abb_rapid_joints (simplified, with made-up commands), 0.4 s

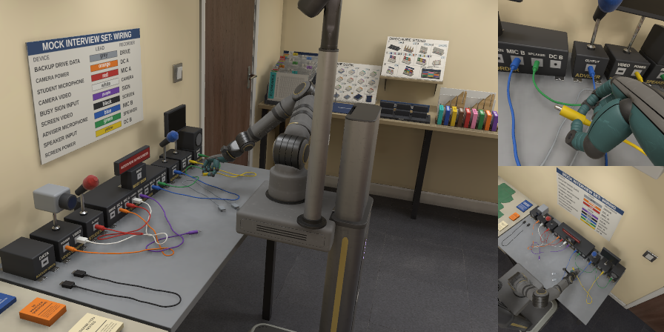R joints 95 55 55 121 59 1 -82, 446 -183 73, 24 47 -85, 88 -47 -2, 1, tips 14 28 90, 16 47 91, 6 38 52. Torso joints 578. Base. Camera -293 1427 806, 31 -88 -36, -94 -34 4
MoveAbsJ [94.6,54.6,55.0,120.9,58.8,1.4,-82.1], v10, fine, tool0;
g_MoveTo 1.2;
Set_thumb [14.4,28.4,89.8];
Set_index [15.7,46.8,90.7];
Set_middle [5.5,37.8,52.3];
Set_torso [578.3];
Set_base [0.0,0.0,0.0];

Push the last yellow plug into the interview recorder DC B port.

MoveAbsJ [89.0,81.6,73.5,119.0,41.7,-48.2,-59.1], v300, fine, tool0;
g_MoveTo 0.0;
Set_thumb [17.0,45.2,80.0];
Set_index [18.6,31.8,80.8];
Set_middle [5.5,37.8,52.2];
Set_torso [579.2];
Set_base [-0.1,0.0,0.0];
